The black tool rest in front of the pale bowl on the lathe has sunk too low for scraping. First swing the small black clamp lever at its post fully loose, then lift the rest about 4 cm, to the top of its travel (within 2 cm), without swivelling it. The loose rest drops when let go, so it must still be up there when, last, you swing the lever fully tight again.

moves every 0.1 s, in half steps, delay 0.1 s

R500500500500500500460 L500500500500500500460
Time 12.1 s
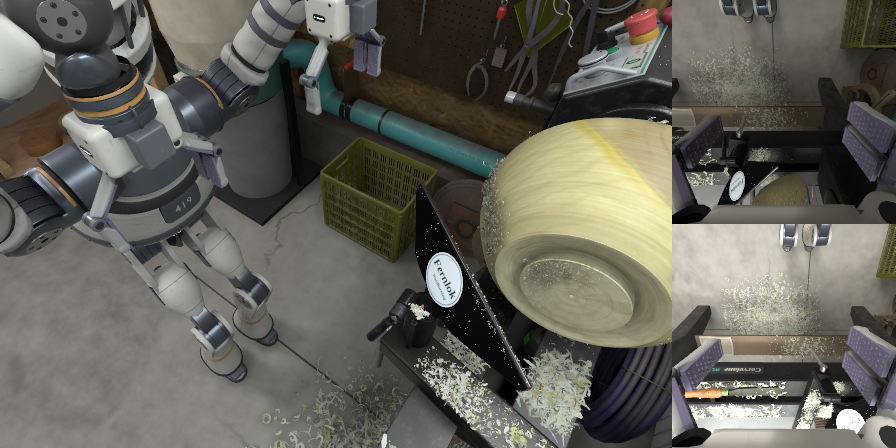C550 R449586329500600500561500579120e392556306 L501582384500600500561500579120e491556443

R505508497498496493460 L504504498493496502460
R513518490497492482460 L511510496483490504460
R524534484496486471500 L519518493475486505500
R532544480497482463460e468542447 L526522491468482507500e531540547
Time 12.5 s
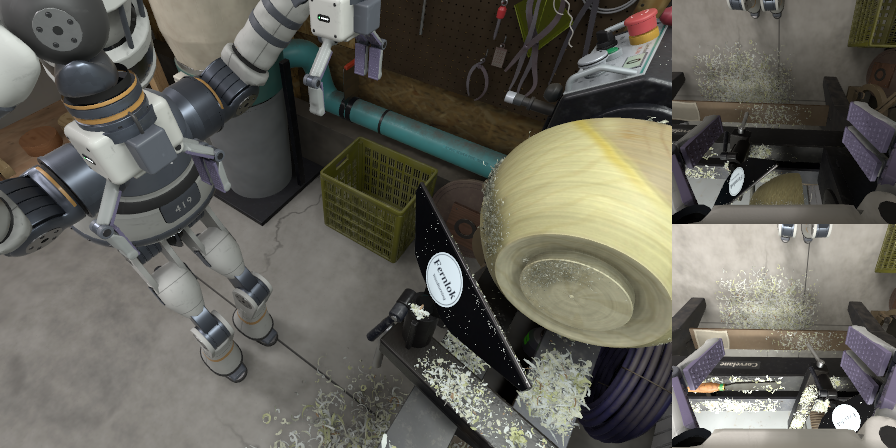C550 R451588328507600499558497581110e391556304 L503583384498600493557507582119e492557445

R538554477497480461460e473558438 L530526489465482507460e540554549
R543558474497482461463e479570435 L534528487465482507476e541562548
R546562470497482461500e476572441 L536530486465480507500e535562545
R546560470497482461500e471568450 L536530486467480509500e531562541
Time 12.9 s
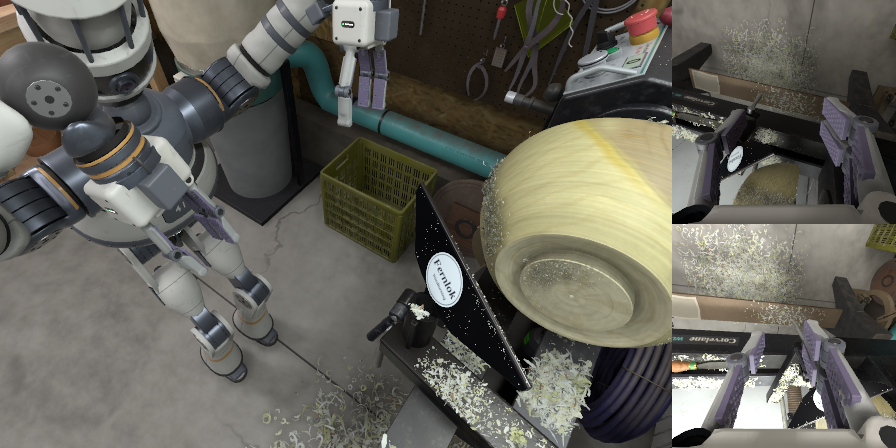C550 R459599324533595498545486588040e386566294 L509588381496596471547528584080e498566454

R546562470497482461500e465564458 L535530483467480509500e522560545
R546560473497482461500e464562465 L535528483465482507500
R547562475495480459500e463566466 L535528480465480507500
R547560475495480459500e471568473 L534530479465482507500
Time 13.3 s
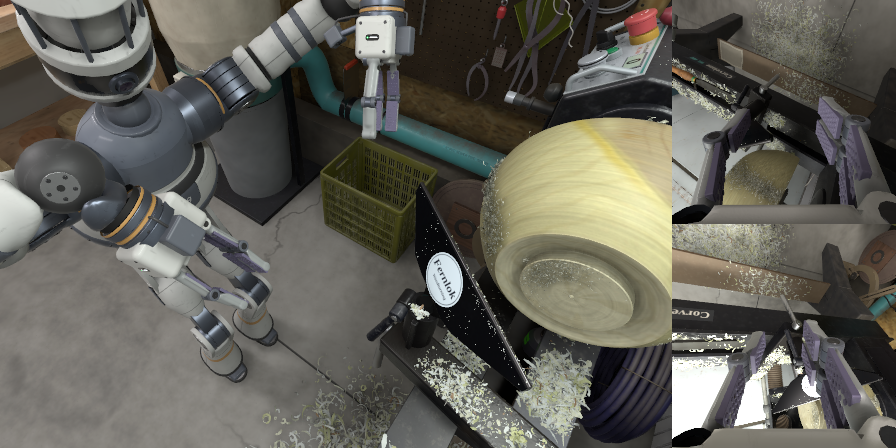C550 R468611318556583502529478593040e380579285 L516594378497586449533549581072e503577462

R549558476497482461500e469568474 L533528476465482507500
R551558477497482461500 L533530473465482507500
R552556478497482461500 L530524470465480507500
R554558480495482459500 L528526466465480507500
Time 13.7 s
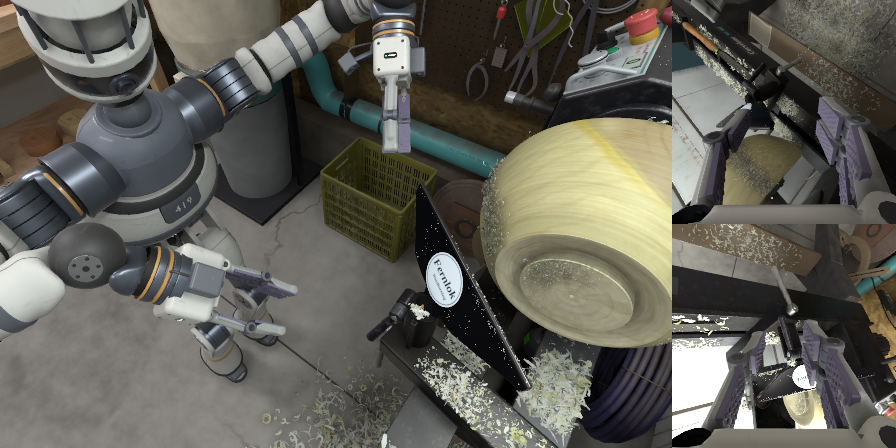C550 R478622314575565508511476596040e375591280 L522599373500572431521568570072e504587470

R555556481495482459500 L527522465465480507500
R558554484495482459500 L525522461465480507500
R563550487495482459500 L522520458465480507500
R565546492495482462500 L519518459465482507500
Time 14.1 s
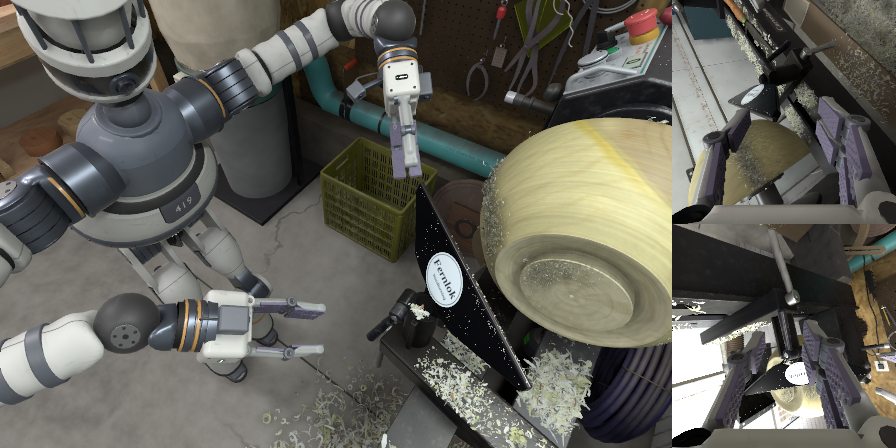C550 R489632311588544516493478597040e374603278 L527604366507554416508583555072e503593475

R567540498494482461500 L516516459465482507500
R566530503495482459500 L515512460465480507500
R557522506497484463500 L510508464468482507500
R548514509498488472500 L507508470475486505500
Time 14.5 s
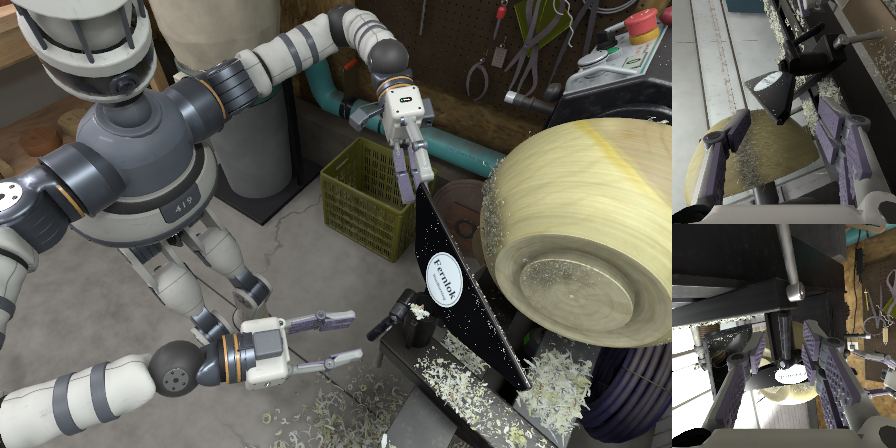C550 R501639311594521527475486596040e381616278 L531606358517535408498594535072e504597476

R539508509498492480500 L505506475485492503500
R532506509 L503506481493496502500
R522502505 L500504487
hold
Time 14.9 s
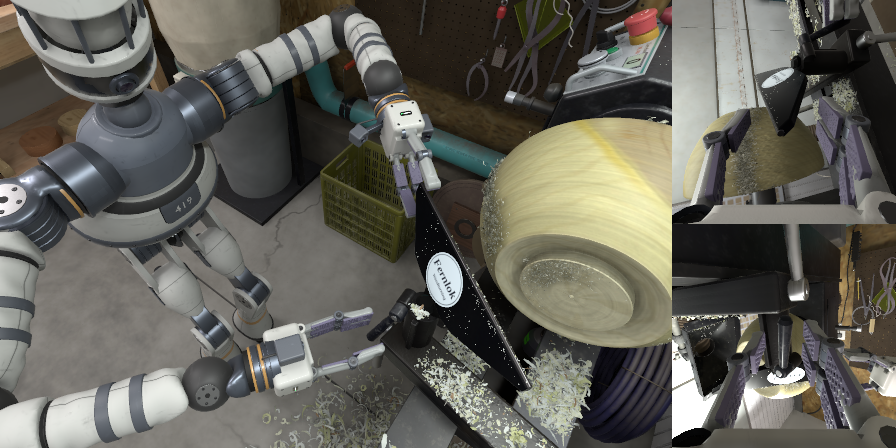C550 R508640313594510532469490595040e388625280 L531607353521526406494597525072e505597474

R503500500
hold
hold
R516502506500500500460 L506504484500500500460
R531504510 L508508472500500500460
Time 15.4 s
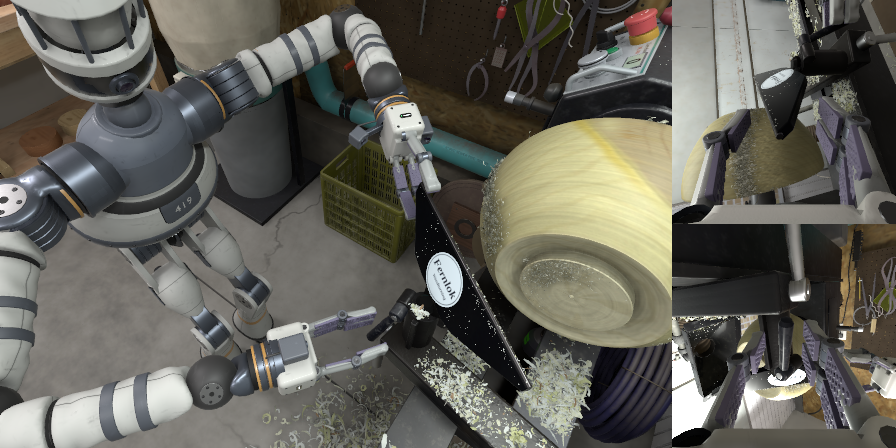C550 R509640313594510532469490595040e389626281 L531608353521526406494597526072e505597473

R528504510 L506508474500500500460
hold
hold
L500500500500500500460
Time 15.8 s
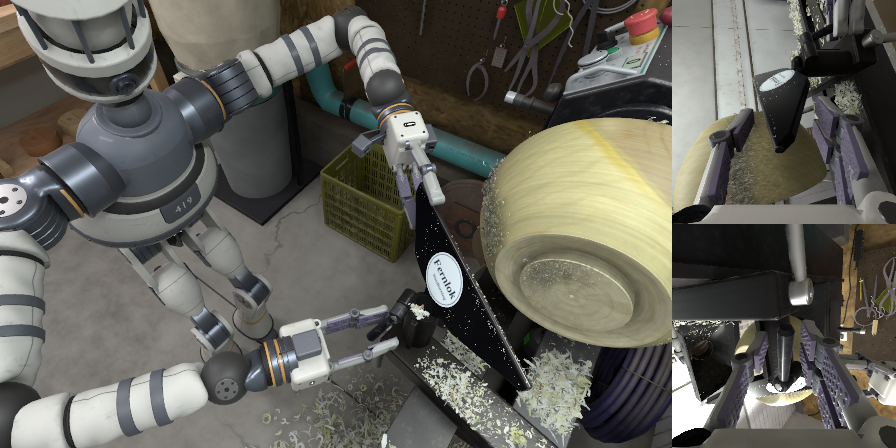C550 R513641315594510532469490595025e394627282 L532609349521526406494597525054e507596470

R501500498 L501500498500500500460
R501500498 L501500498500500500490
L501500498499500502490
L501500498499500502490
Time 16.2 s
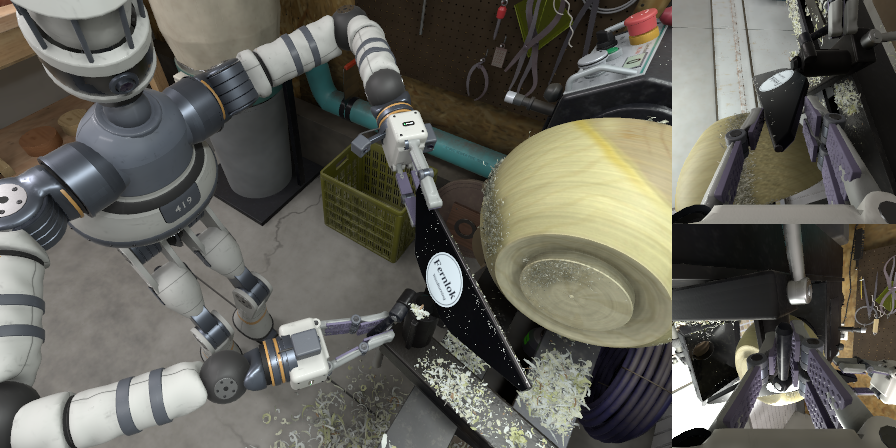C550 R513641315594510531470489595012e394627282 L532609349521526406495597526043e507596470

hold
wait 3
R496496505507500511500
R489494509516500524500
R484490516524500533500
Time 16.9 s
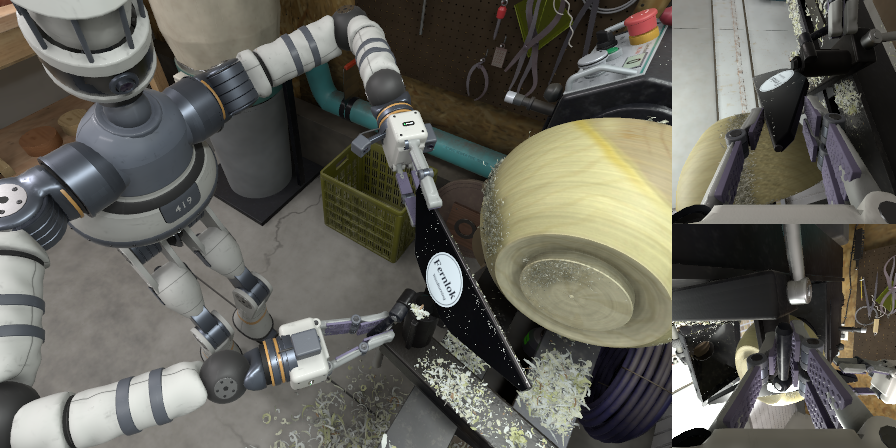C550 R513641315594511531470488595012e394626282 L532609349521526406496597526043e507596470

R480486520529500537500
R478482523530500533500
R475480526530500530500
R474476528528500529500
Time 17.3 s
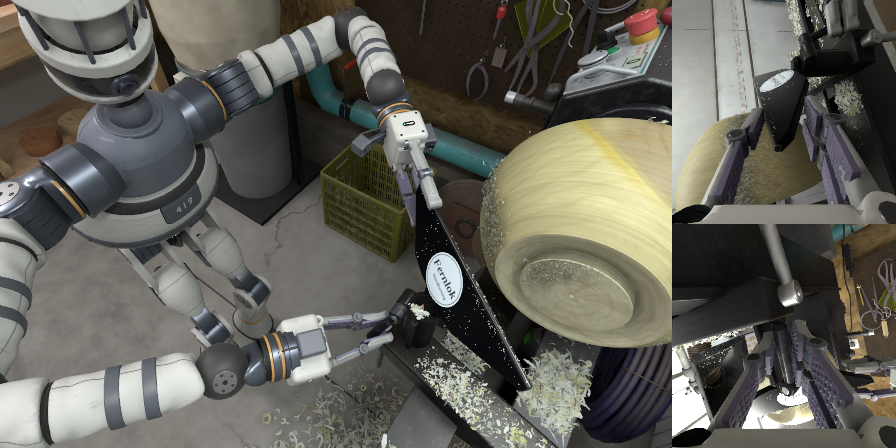C550 R512640315590527534474471592018e397606281 L532609349520526405496597525043e506596470

R474474528527498527500
R485478521525500526500
R493482515525502526500
R495482512525502529500
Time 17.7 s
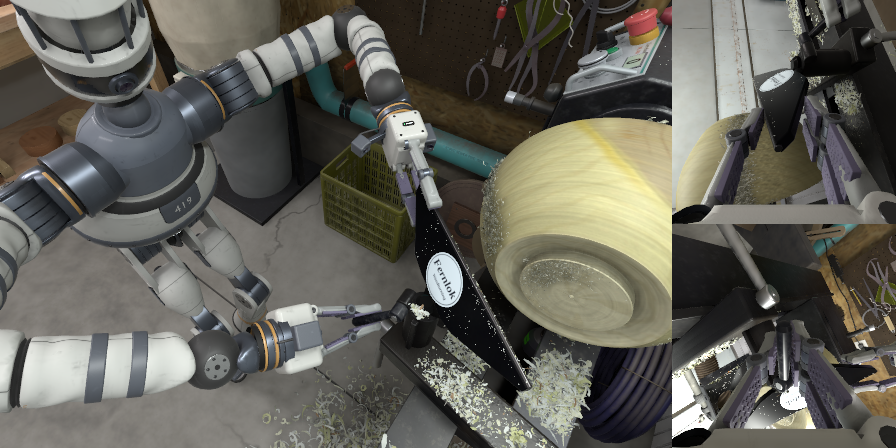C550 R508637318584537539481454587013e400584287 L532609349521526406496597526043e507596470

R494482510527500533500
R495480509527500536500
R495478509527502536500
R498478509526502535500
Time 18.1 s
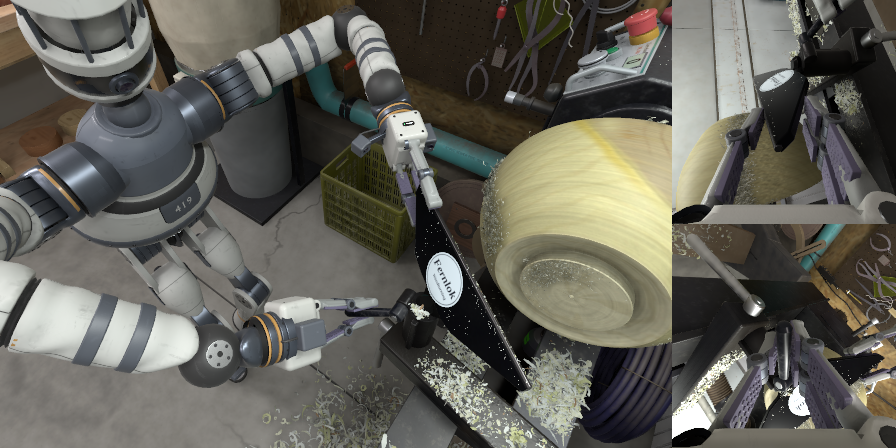C550 R506634319576547546493437577012e407568300 L532609349521526406496597526042e507596470

R499480507526502532500
R500482506522500529500
R502484504519500527500 L503498497
R502490504513500516500 L501482498
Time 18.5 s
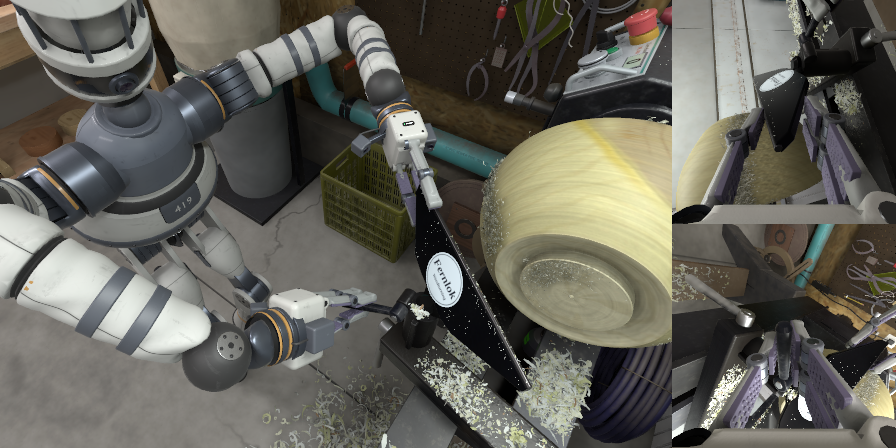C550 R505630320565555553508425566012e414564310 L532609349521526406496597526042e507596470

L501462498
L500442497
L501426496
L501432496
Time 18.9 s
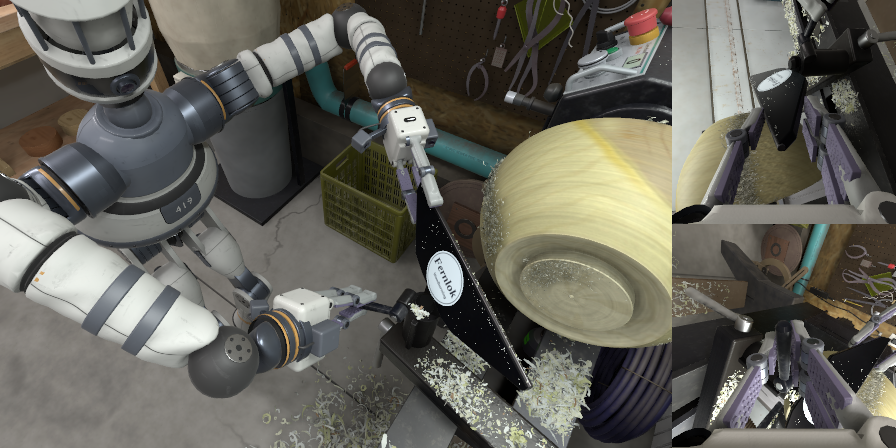C550 R505629320561556557512423563012e415564311 L532606350520530407495595529042e506595469

L501446496
hold
hold
L500480494
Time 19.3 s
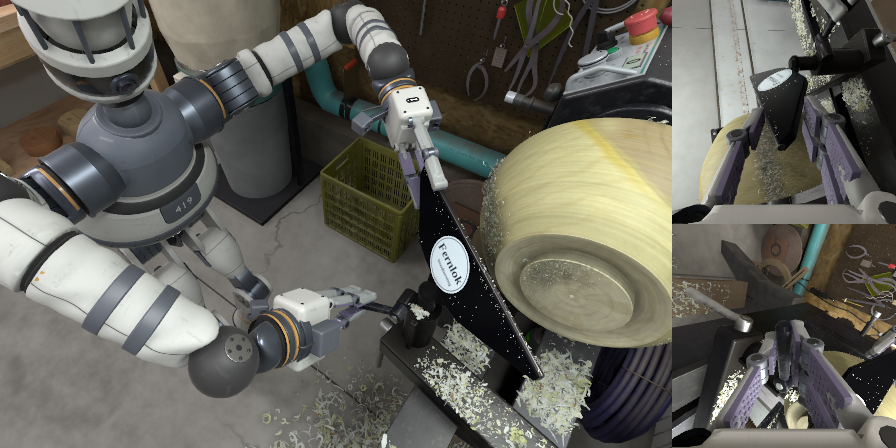C550 R505629320561556556512423563012e416564311 L532599350520529407495596529042e506592469

hold
hold
R506502502495504493500 L500478494
R506508502489504483500e482498485 L500476494
R507516501479502472500e472504468 L500476494
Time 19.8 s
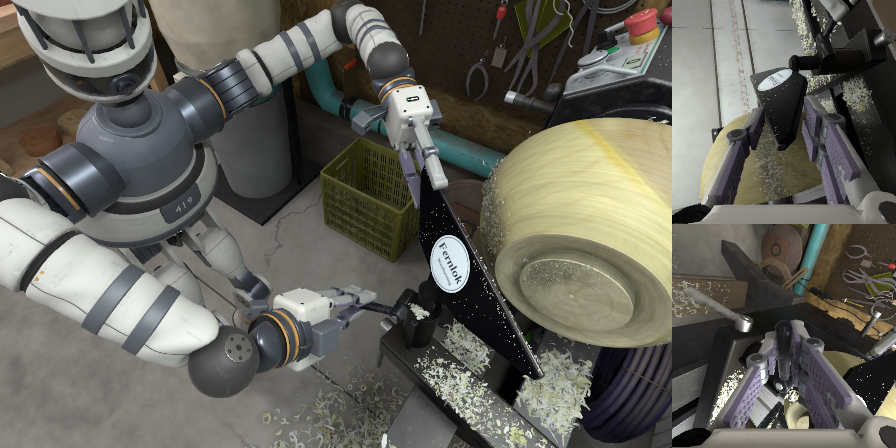C550 R505629320561556556511424564012e415564311 L532599350521529407495596529042e506592469

R510520498476500467500
R511522496474500465500
R513520497474500465500
R514520496476500464500
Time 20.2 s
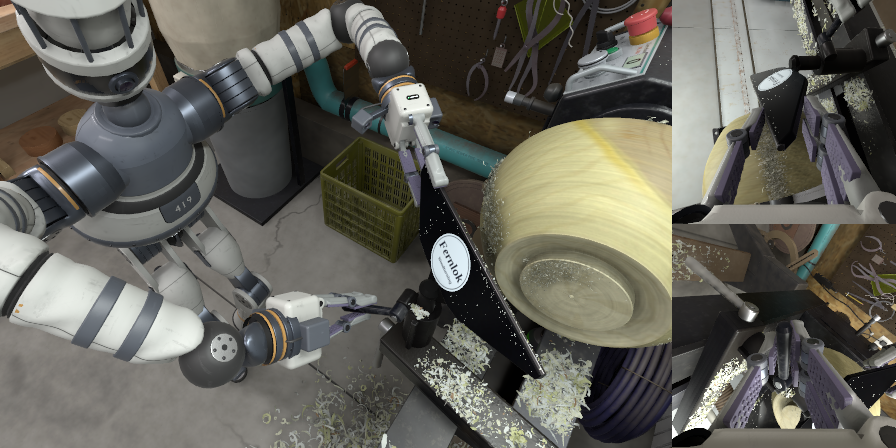C550 R506633320573549547497433574012e409566304 L532598350521529407495596529041e506592469

R515518497476500464500
R517518496476500464500e460608420
R518516497474500465500
R520514498474498465500
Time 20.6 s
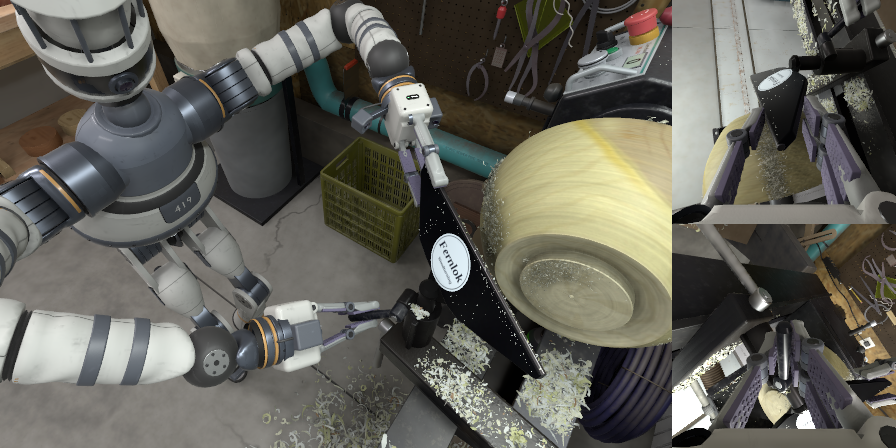C550 R507636318584538539483450585012e401580290 L532598350521529407495596529041e506592469

R520514498476498464500
R519512495476498464500
R522512492472500461500
R523512491470500461500
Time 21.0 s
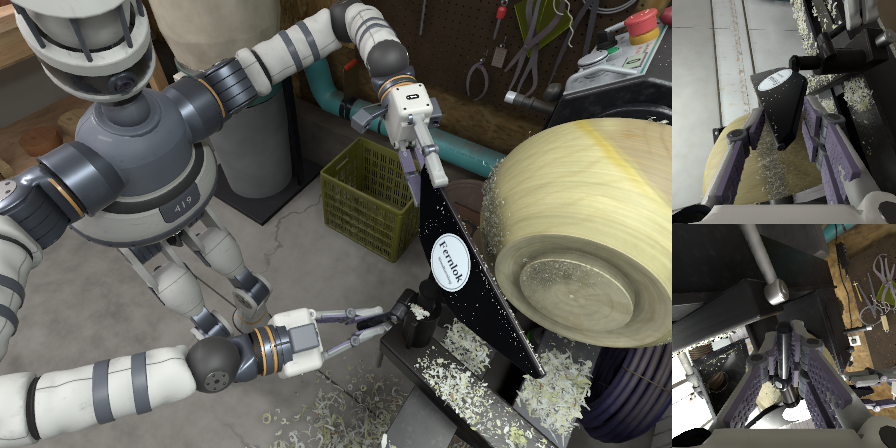C550 R510639316591525534474469591012e394609280 L532598350521529407495596529041e506592469

R525510489470500461500
R525508489471498466500
R525506489473500470500
R527506486475500474500
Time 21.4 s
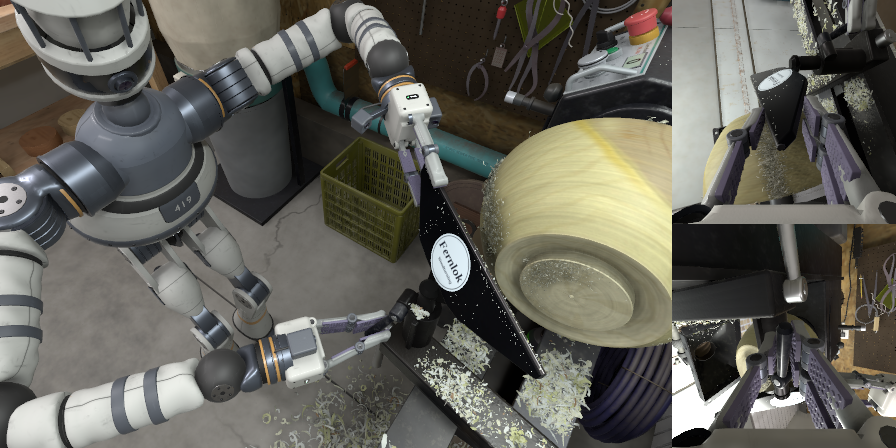C550 R512640315595509531470489595014e392629282 L532598350521529407495596528041e506592469

R528506485477500478500
R526506485483500486500
L502482491493500502490
R523504485491502495500
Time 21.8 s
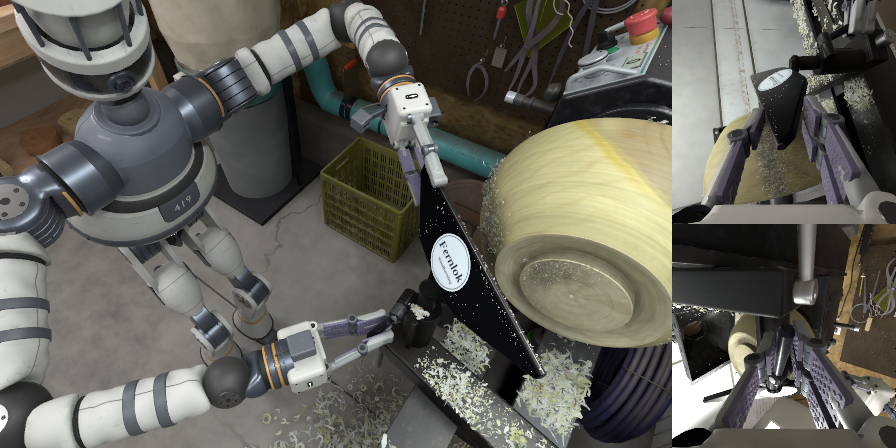C550 R513641315595500531469502595016e393634284 L532598350521529407495596528041e506592469

hold
hold
hold
hold
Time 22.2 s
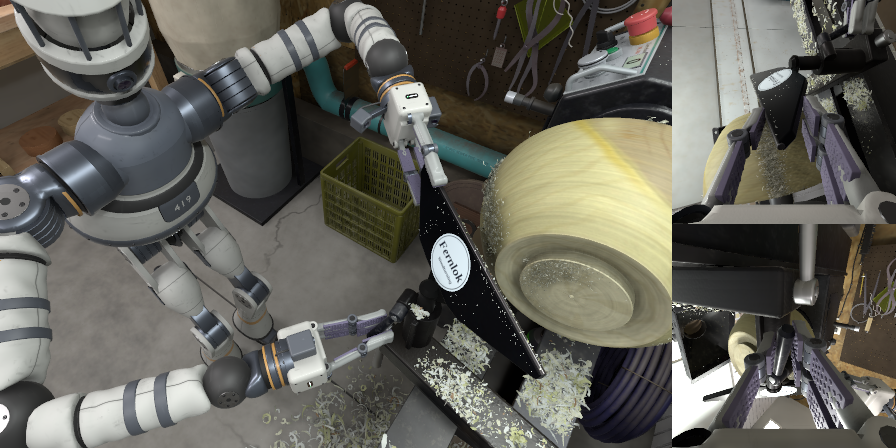C550 R513641315595500531469502595016e393634284 L532598350521529407495596529040e506591469

hold
R519504490499502504527 L502482491492502501531
R514502493504500514500
R508500496509500521500
R503498500509500518500
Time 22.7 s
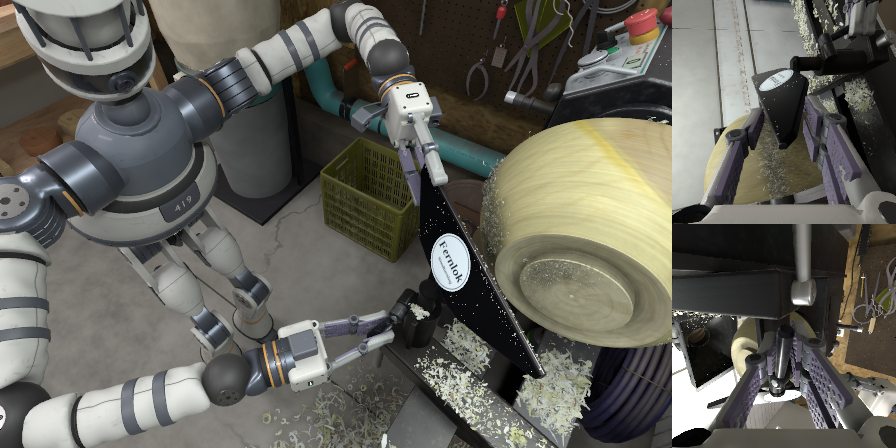C550 R513641315595505531469496595016e393633283 L532597350520528406495596527051e506592469

R499498504507500511500
R495498503 L500498506
R483496496499498502500 L496494517
R465496489 L493490533
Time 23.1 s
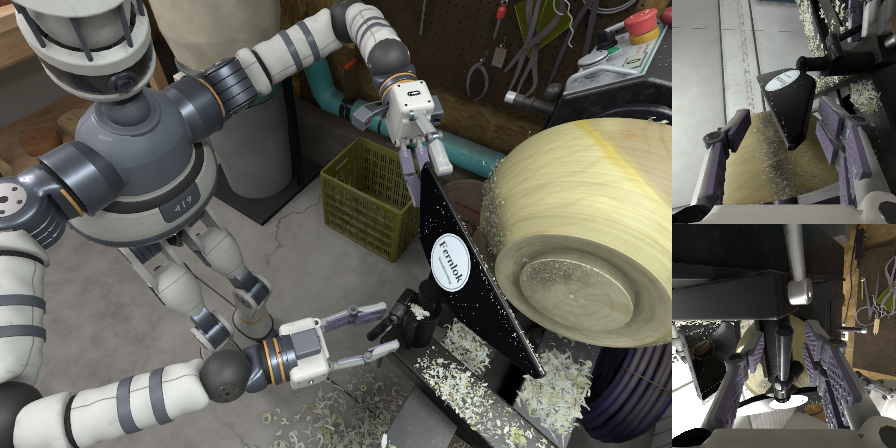C550 R513641315595510531470490595043e393628282 L532596350520526406494597525072e506592469

R443490481 L486482557
R424490475 L483478577
R415488473 L479474584
R415490473e414470491 L481476585
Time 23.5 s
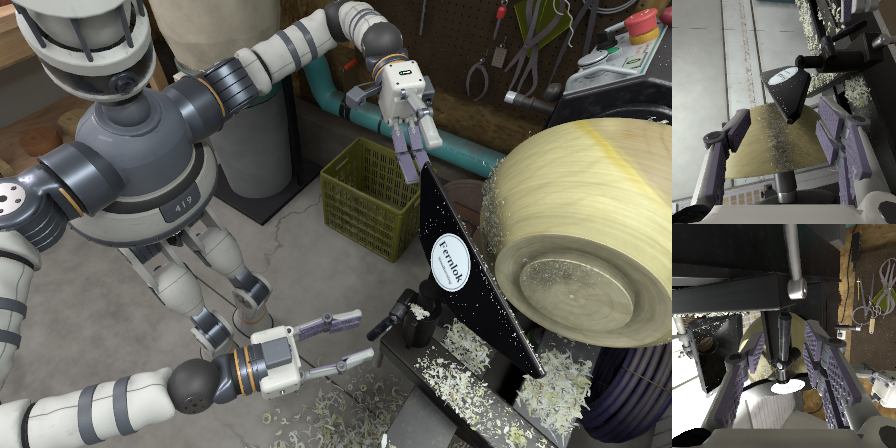C550 R501640311594511531470490595043e384624279 L530593361521526406494597525072e502595477

R427490478e427472496 L484478572
R442494482e443472499 L488484558
R466494490e469478500 L491488532
Re487488500
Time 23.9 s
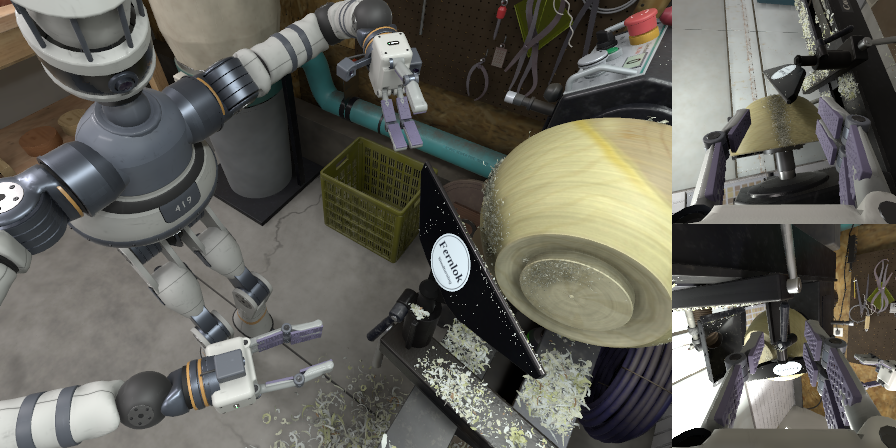C550 R488638306594511531470490595043e369618278 L527589374521525405494597525072e496601487

L499500502
hold
hold
hold
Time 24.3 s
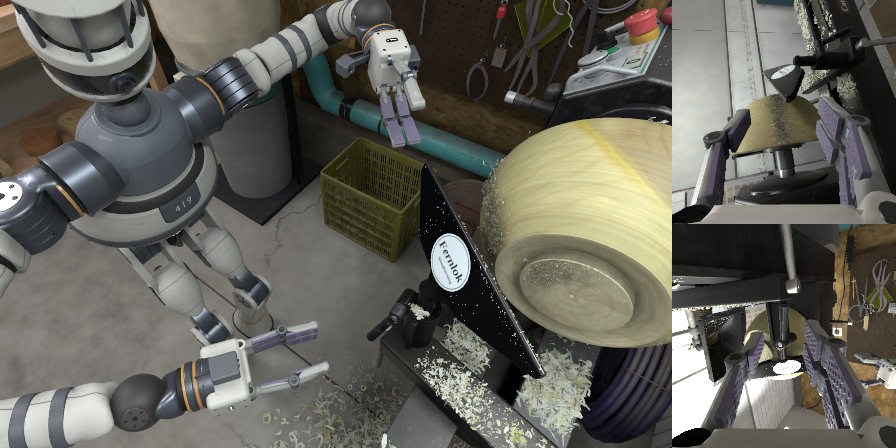C550 R487638306594511532469490595043e368617278 L527589375520526405495597525072e495602488

hold
hold
hold
hold
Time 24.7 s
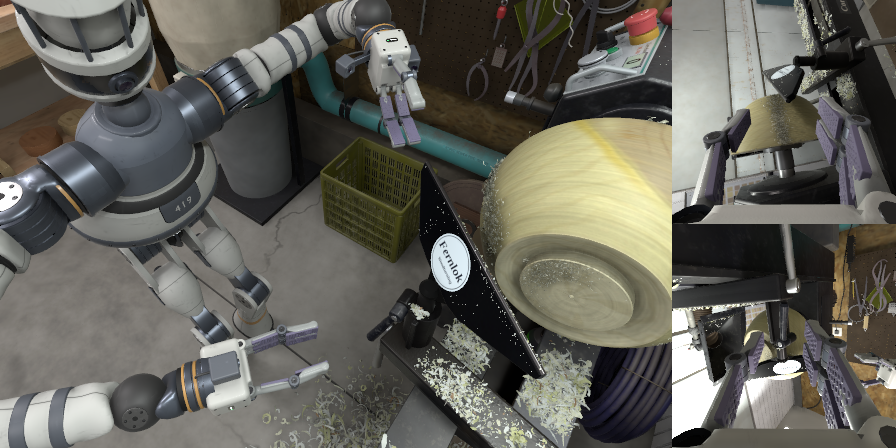C550 R487638306594511532469490595043e368617278 L527589375520526406494597525072e495602488

hold
hold
hold
hold
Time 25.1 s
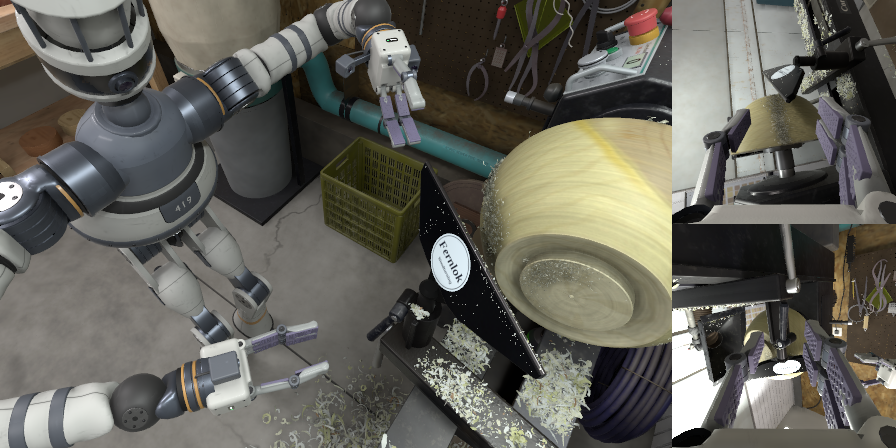C550 R487638306594511532469490595043e368617278 L527589375520526406494597525072e495602488

done
